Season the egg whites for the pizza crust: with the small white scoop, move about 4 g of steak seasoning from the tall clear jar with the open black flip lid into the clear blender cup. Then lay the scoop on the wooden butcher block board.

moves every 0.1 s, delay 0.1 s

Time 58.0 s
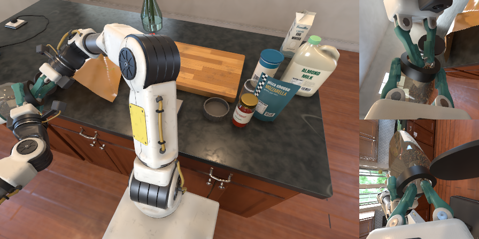C555 R396598340430540441489576564008e487552319 L393596340453499589502600502070e397586218

R503496498466499495500
R502496497468499493500
R502496497473500493500
R503496497477502492500
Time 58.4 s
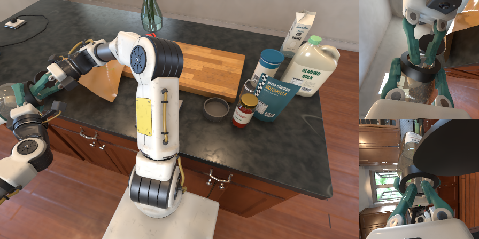C555 R396597340431513428492596525008e488560328 L393597339453500589502600502070e397586218

R503496497480502492500
R503496497481502492500
R502497497482502493500
R502497498485502494500
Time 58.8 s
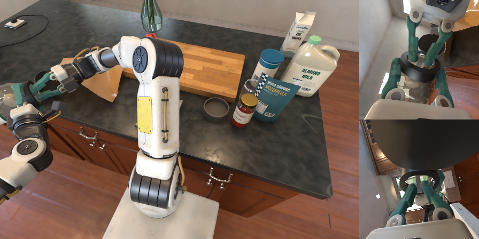C555 R397596339430499428504600495008e488562330 L393596339453500589502600502070e397586218

R502498499491501496500
R501499499498500499500
R501499498506499503500
R500500498514498507500e500502502
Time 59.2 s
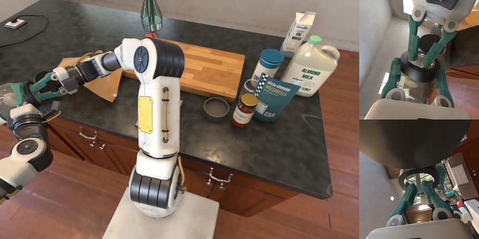C555 R397595339429493430510598481008e489562331 L392597339453500589502600502070e397586218

R500501498525497512500
R501502499533496516500
R502502499539497517500
R502501499542498517500
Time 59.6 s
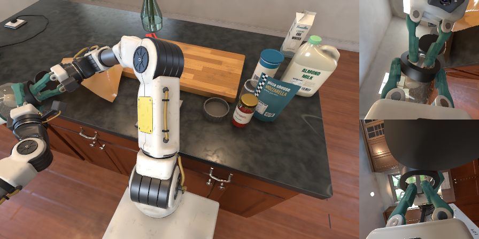C555 R397596339432505427495599512008e488561330 L393597339453500589502600502070e397586218

R502500499543499516500e505483480
R502500500542500516500
R504499501539499515500
R506498503535498513500
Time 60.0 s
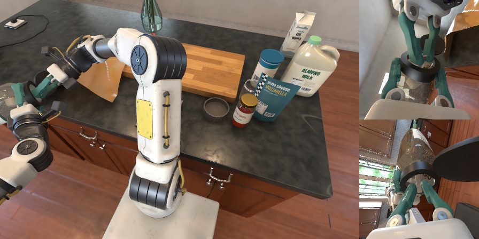C555 R397597340429530436473572563008e490555322 L393597339453500589502600502070e397586218

R507497504532496511500
R508497505530495510500
R510497506528495510500e504493484
R512497507526496509500e505494484
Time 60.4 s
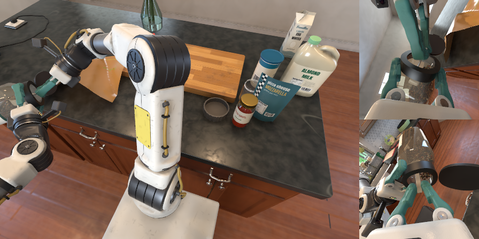C555 R400596342425544451461531587008e491549313 L392597339453500589502600502070e397586218

R518496509519497506500
R524495511512498502500
R530495514506498500500
R533496515502499498500
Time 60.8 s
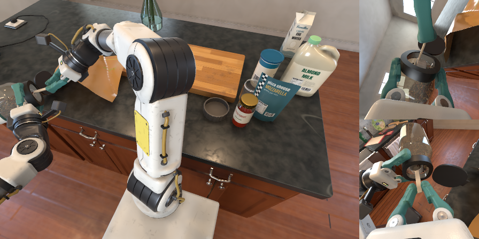C555 R406595346423550461455502589008e492546306 L392596339453499589502600502070e397586218

R531496513500500498500e500499497
R525497510500500498500e498498497
R514497504e499500500
hold
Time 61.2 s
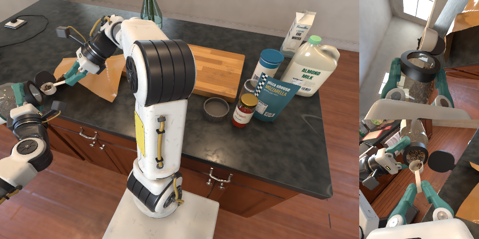C555 R418594352424553462455500589008e492546304 L392596339453500589502600502070e396586218

hold
R501499499
hold
hold
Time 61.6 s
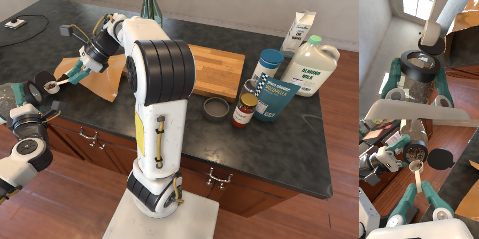C555 R419594353425553461455501589008e493546304 L392596339453500589502600502070e397586218

R511500500501504500500
R523501504501508500500e490493482
R539502508500513500500e484492475
R549503510500516501500e485494477 L501499498500500500500
